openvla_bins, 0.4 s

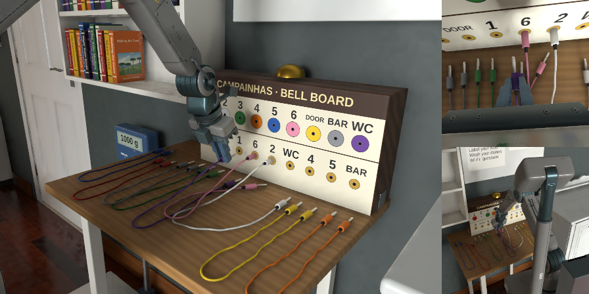R 8 24 901, 28 75 59, 74 22 -63, 12. Camera 394, 1 -95 -32

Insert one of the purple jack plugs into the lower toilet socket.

180 126 88 128 128 128 0
